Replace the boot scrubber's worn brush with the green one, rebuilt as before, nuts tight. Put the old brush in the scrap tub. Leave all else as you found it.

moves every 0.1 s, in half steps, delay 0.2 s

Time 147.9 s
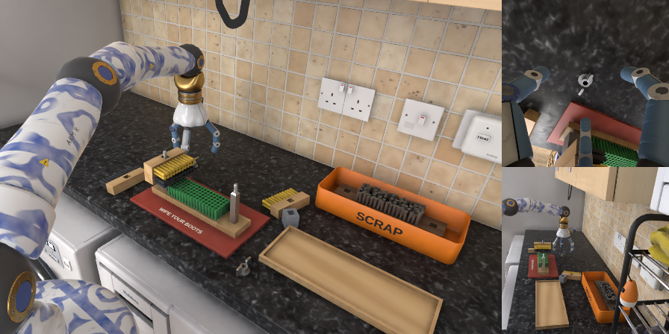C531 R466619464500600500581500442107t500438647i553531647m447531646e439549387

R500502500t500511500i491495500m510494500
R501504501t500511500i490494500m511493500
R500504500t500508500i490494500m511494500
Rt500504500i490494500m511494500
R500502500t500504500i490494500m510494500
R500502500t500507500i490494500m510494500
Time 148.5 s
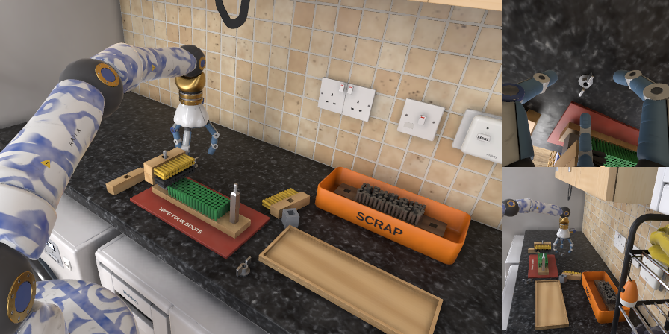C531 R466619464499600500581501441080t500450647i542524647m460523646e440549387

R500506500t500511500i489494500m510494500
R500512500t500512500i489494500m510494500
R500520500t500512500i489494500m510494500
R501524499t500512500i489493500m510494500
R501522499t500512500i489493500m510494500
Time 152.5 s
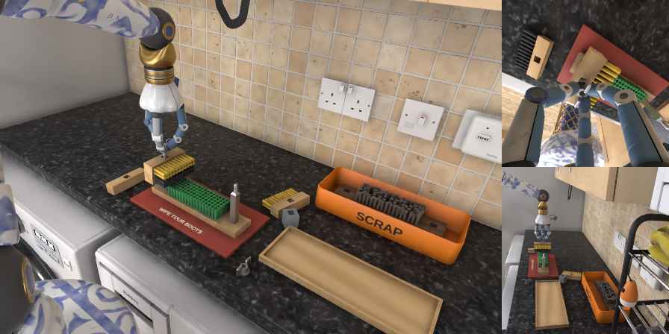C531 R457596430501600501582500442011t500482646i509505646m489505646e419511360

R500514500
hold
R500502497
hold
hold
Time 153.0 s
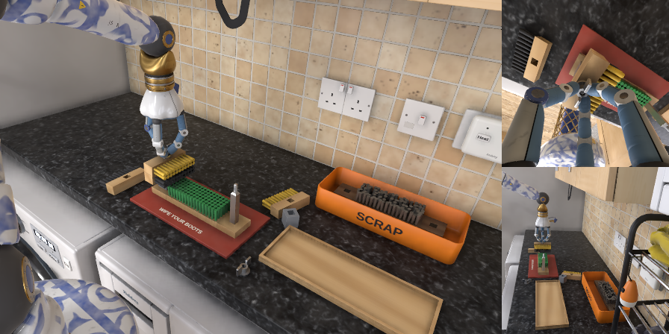C531 R457599430501600501582500442012t500481646i510504646m489505645e418512361

Rt500506497i493495496m505496497
R500498500t500502499i498498499m502499499
Rt500499500i501500500m499500500
R501498499t500499500i501501500m499501500
R506496497t500498500i501501500m498501500
R511496497t500498500i502501500m498501500
R514498497497500500500t500495500i506504500m494504500
R516498498t500489499i513508500m488507500
R518498501t500484499i516511501m484510501
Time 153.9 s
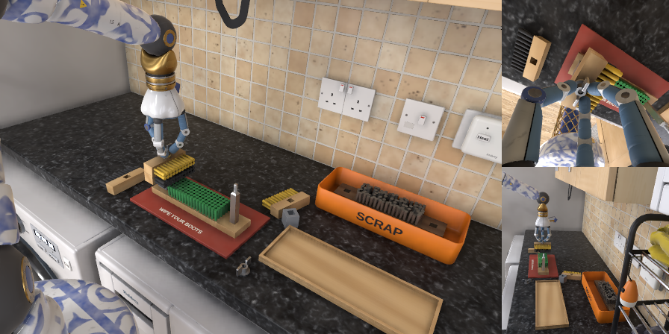C531 R458598430501600500582500442021t500475647i514506646m486507646e419512361

R521498504t500484499i514509501m486509501
R527500501t500495500
R530500495t500503500
R527500481t500506500
R519500471t500505500
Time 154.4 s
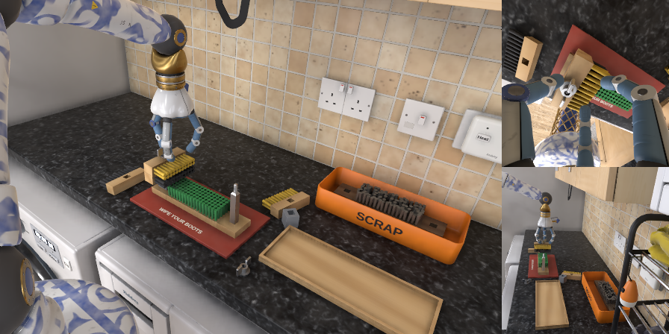C531 R464598430500600500582499442058t500459646i530517647m470517647e423513363

R508500466t500506500
R494502466499500501500
R477502469t500505500
R470500479t500503500
R465500493
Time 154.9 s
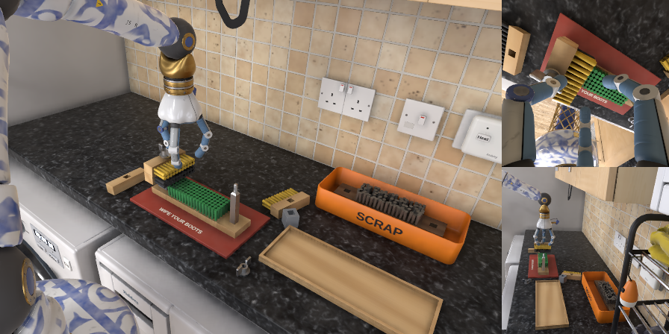C531 R466598422500600500581500442054t500466646i531518647m469518647e423508358

R463500506t500498500
R469502520t500496500
R479502530t500495501
R495502534500500500500t500494501
R509500534t500494501
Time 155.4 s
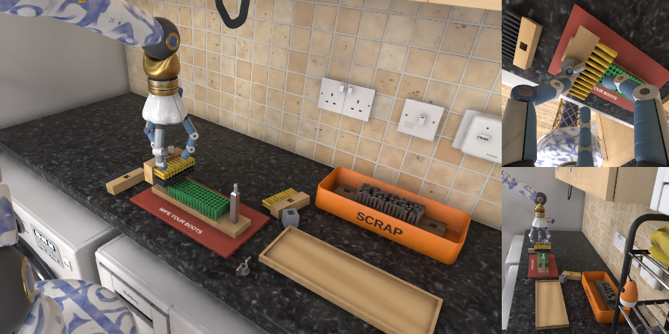C531 R459598424500600499582500442053t500468646i531518647m469518647e420509358

R522500527
R530500515t500497500
R533500501
R532500490t500501500
R525500480t500503500e501494493
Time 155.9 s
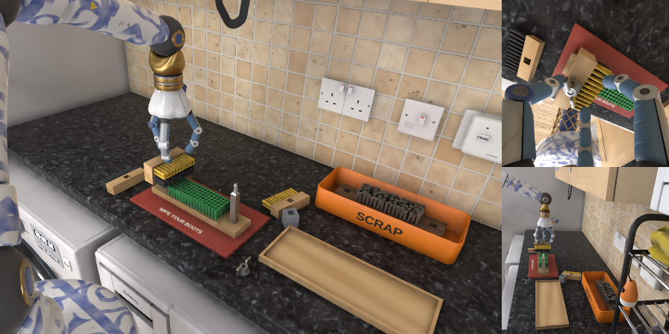C531 R463598430500600499582500442058t500460647i531518647m469518647e423513363

R515500470t500505499
R502500466t500506499
R490500465t500506499
R473500468t500506499
R464500482
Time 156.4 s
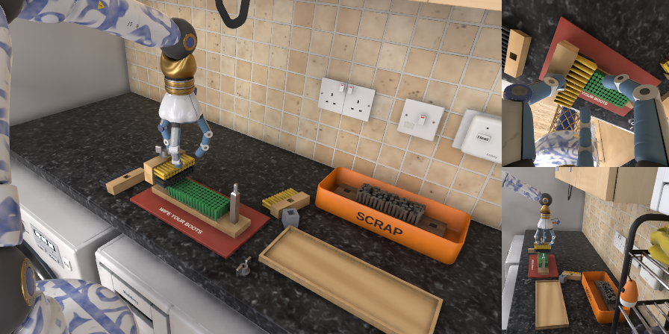C531 R467599425500600500581500441057t500462647i531518647m469518647e423509359

R465502499
R466500512t500497501
R473500524t500496501
R483500531t500495501
R500502534t500494501
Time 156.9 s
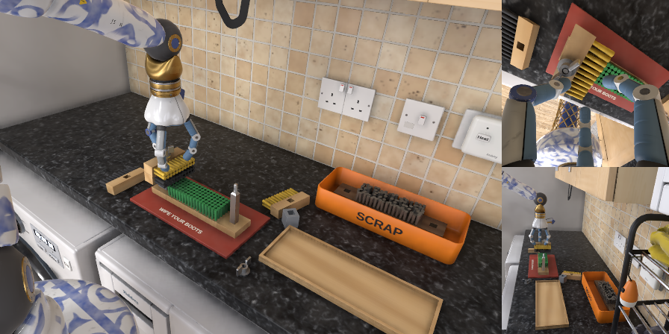C531 R459598423500600500581500442053t500469646i531518647m469518647e419509358

R515502531t500495501
R526500522t500496501
R531500511
R531500497
R531500485
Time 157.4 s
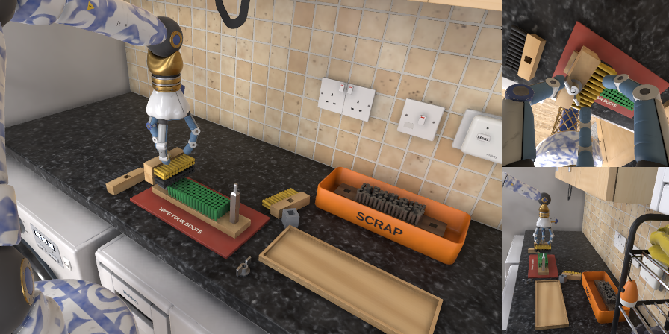C531 R462599430500600499582500442058t500461647i531518647m469518647e422513363

R522500474t500503500
R512500467t500505500
R497500466t500506499
R481502465t500506499
R469500475
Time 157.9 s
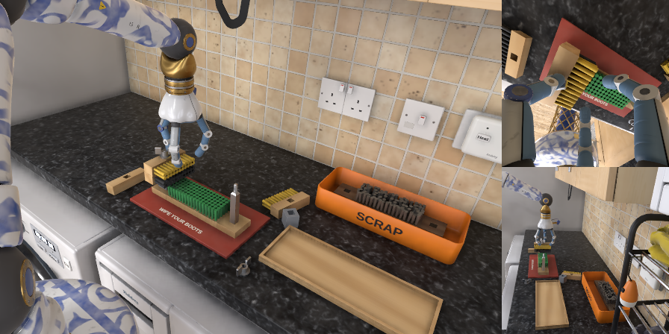C531 R468599426500600500581500441058t500460648i531518647m469518647e424510360

R464500488
R465502505
R466502517t500497500e480512506
R476502527t500495500
R489500534t500494501
